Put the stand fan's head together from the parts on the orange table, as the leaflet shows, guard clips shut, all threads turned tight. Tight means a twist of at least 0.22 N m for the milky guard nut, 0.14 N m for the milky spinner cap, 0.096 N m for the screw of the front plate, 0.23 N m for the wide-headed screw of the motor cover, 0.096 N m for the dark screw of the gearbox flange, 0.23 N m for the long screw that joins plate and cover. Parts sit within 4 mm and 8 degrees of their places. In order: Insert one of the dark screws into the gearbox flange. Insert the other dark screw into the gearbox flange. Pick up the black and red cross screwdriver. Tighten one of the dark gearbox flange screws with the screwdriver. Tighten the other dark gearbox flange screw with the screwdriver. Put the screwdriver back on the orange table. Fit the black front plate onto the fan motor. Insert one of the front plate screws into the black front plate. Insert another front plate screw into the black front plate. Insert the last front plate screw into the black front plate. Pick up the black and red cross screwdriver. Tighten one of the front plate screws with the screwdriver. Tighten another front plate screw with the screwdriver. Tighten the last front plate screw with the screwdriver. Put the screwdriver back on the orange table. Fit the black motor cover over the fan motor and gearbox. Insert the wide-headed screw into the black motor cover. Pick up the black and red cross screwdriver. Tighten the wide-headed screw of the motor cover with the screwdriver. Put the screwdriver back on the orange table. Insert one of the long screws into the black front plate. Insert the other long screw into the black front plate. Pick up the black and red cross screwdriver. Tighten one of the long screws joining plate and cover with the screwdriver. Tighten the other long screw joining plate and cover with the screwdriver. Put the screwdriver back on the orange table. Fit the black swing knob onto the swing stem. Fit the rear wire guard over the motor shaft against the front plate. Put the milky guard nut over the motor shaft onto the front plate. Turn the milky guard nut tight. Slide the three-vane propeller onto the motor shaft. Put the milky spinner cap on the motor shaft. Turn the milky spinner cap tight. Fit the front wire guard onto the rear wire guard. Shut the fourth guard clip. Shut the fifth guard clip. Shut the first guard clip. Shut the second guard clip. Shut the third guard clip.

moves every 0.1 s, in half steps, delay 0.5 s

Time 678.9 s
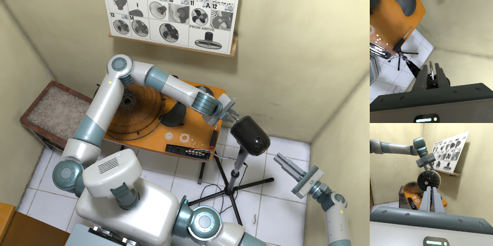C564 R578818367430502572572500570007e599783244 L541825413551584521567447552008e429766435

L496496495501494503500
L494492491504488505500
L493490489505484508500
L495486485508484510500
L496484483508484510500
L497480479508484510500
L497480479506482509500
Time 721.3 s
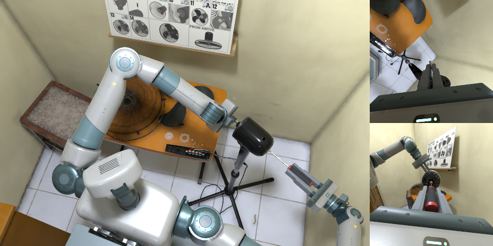C564 R590817354431503572567541562030e596780238 L539823410539586533562450560007e440734419

R491498506396506607500
R491498506394506609500
R491498506394506609500
R490498505396506607500
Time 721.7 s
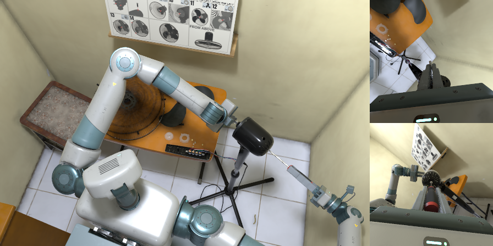C564 R590817354431503572526594522030e597776240 L539823410539586533562450561007e440734419

R490498505396506607500
R490498505396506607500
R491498506396504607500e506490513
R491498506394504609500
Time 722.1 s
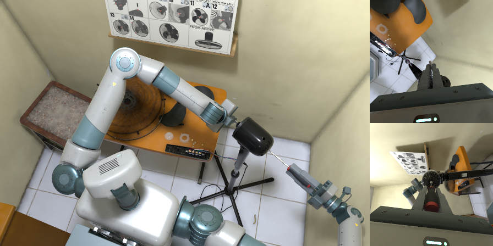C564 R590817354431503572470590468030e597774241 L539823410539586533562450561007e440734419

R491498506394504609500
R490498505394504606500
R490498505394504606500
R490498505394504606500
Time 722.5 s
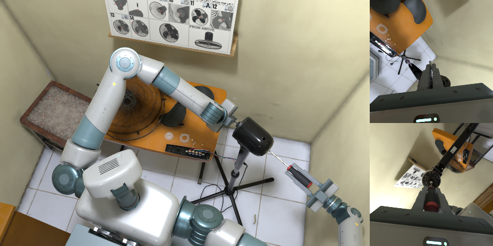C564 R590817354431502573432531434030e598770243 L539823410539586533562450561007e440734419

R490498505396504607500
R490498505396504607500e507492516
R490498505394504609500e504490512
R490498505399504602500
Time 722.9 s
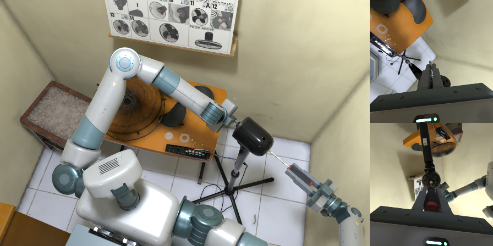C564 R590817354431503572435453440030e598768244 L539823410539586533562450561007e440734419

R490498505425504576500
hold
R490498505480500521500
hold
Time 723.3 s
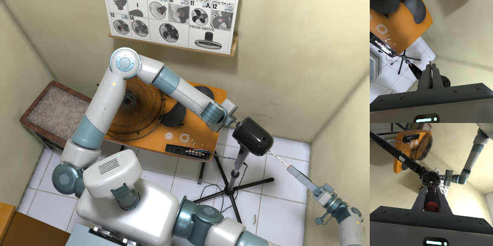C564 R590817354431503573478404482030e599765246 L539823410539586532562450560007e440734419

hold
hold
R497498498
R503498492503500495500
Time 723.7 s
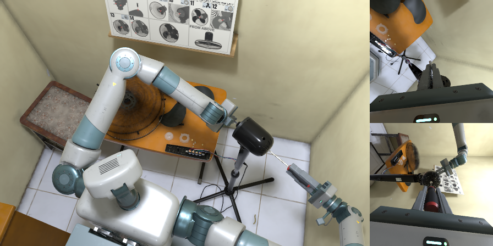C564 R590817354431503573510401514030e599763247 L539823410539586532562450560007e440734419

R504498490529498469500
R503498492561496437500
R501498494584496411500
R499498497596496399500
R497498498600496397500
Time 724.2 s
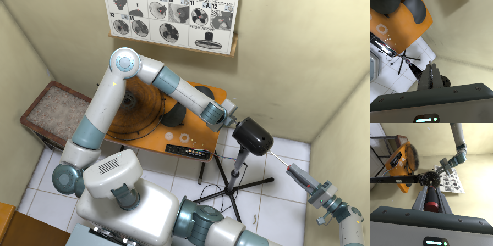C564 R590817354431503573511402514030e599764247 L539823410539586532562450560007e440734419

R497498498601494395500e499528490
R497498498602494394500
R498498499602496394500
R497498501602496394500
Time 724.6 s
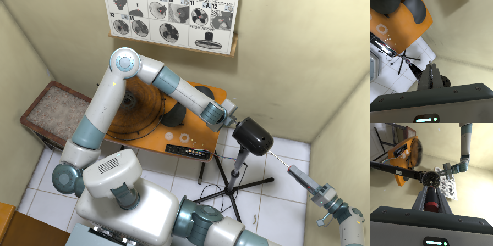C564 R590817353431503572479404484030e599765246 L539823410539586532562450560007e440734419

R497498501602496394500
R497498501602494394500
R498498499603494392500
R498498499603496392500e498524492
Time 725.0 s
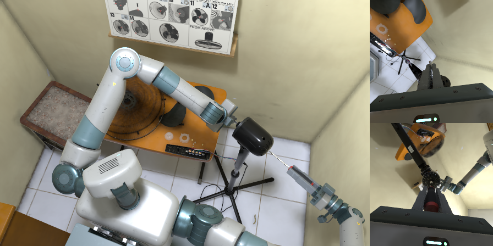C564 R590817353431503572436451441030e598768244 L539823410539586532562450560007e440734419

R498496499602496394500
R497496498602496394500
R498496499602494394500
R498498499602494394500
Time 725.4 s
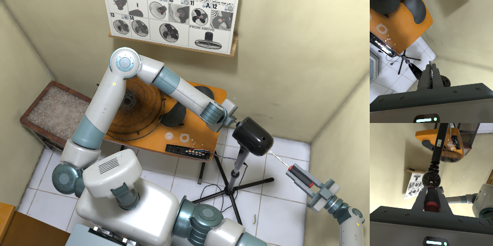C564 R590818353431503572431528433030e598771242 L539823410539586532562450560007e440734419

R498498499602494394500
R498498499602496394500e499524494
R497496498603496395500
R497496498602494394500
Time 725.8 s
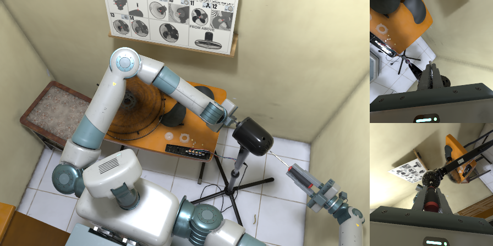C564 R591817353431503573468589466030e597774240 L539823410539586532562450560007e440734419

R496494500602494394500
R496496500602494394500e497528493 Le506502499
R496496500603494392500
R497496498604494393500
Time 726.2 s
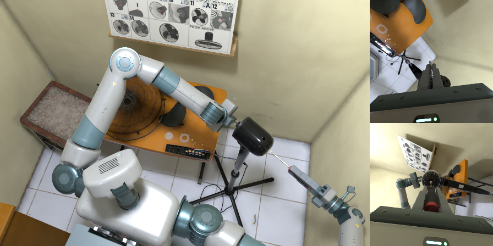C564 R591818353431503573525595519030e596777239 L539823410539586532562450560007e440734419

R497498498602494394500
R497498498602496394500
R497498498596496399500e494532494
R497496498572496427500
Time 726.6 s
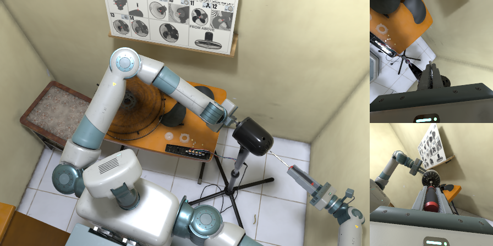C564 R591817353431503572566544561030e595781237 L539823410539586532562450560007e440734419

R498496499542498455500
hold
hold
hold
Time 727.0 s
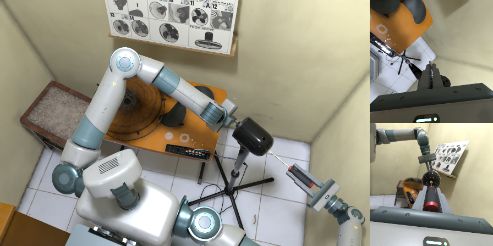C564 R590817353431503572567466565030e594785236 L539823410539586532562450560007e440734419

hold
R496496500
R492496502
R487496506
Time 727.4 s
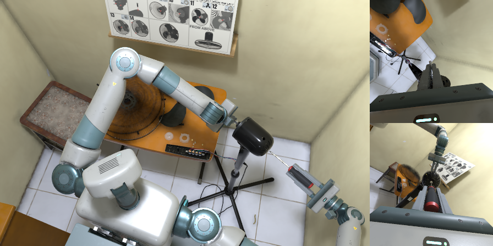C564 R591817353431503573554435554030e594787235 L539823410539586533562450560007e440734419

R485498509494500506500
R489498507470502533500
R491498506439502563500
R491498506417502587500
R491498506405504599500
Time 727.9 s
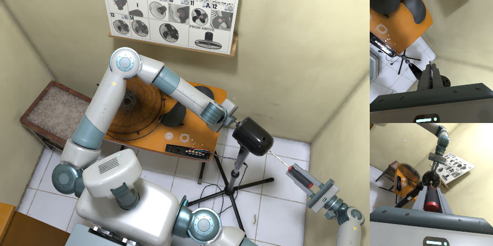C564 R590817353431503573554435554030e594787235 L539823410539586533562450560007e440734419

R492498505399504605500
R492498505397504605500e509480513
R492498505397504605500
R491498506396504607500
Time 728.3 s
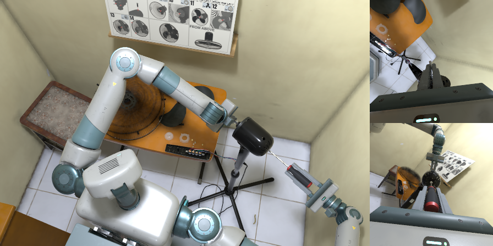C564 R590817354431503573565457563030e595784236 L539823410539586533562450560007e440734419

R490498505396506607500
R490498505396506607500
R490498505396506607500
R490498505396506607500
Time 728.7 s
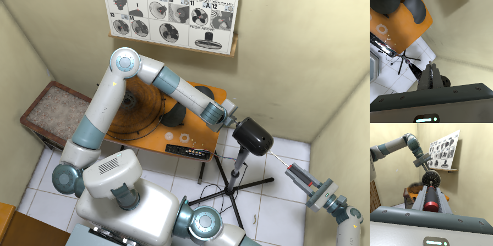C564 R590817354431503572569532565030e596781238 L539823410539586533562450560007e440734419

R491498506396506607500e508488514
R490500505396506607500
R490500505396506607500
R490500505396506607500
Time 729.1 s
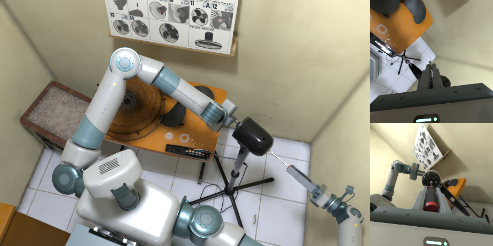C564 R590817354431503573534590528030e596777239 L539823410539586533562450560007e440734419

R490498505396504607500
R490498505396504607500
R490498505396504607500
R490498505396504607500e506490513
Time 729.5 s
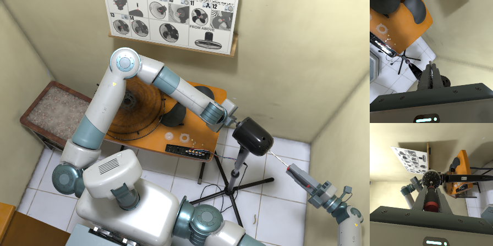C564 R589817354431503573477594475030e597774241 L539823410539586533562450560007e440734419

R490498505396504607500
R490498505396504607500
R490498505396504607500
R490498505396504607500
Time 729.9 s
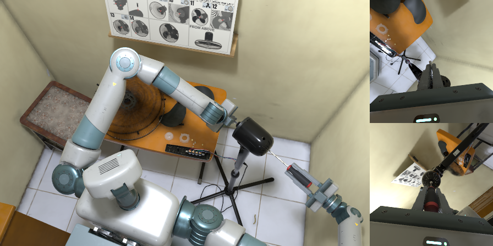C564 R589817354431503573435542437030e598771242 L539823410539586533562450560007e440734419

R490498505396504607500
R490498505396504607500
R490498505396504607500e507492516
R490498505400504603500
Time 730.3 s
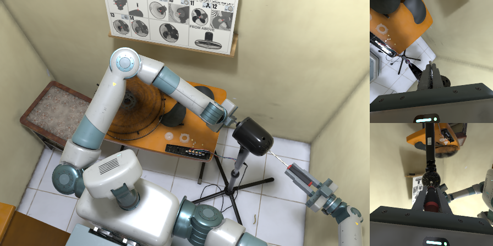C564 R589817354431502573432464437030e598768244 L539823410539586533562450560007e440734419

R490498505426502577500
R490498505455500545500
hold
hold
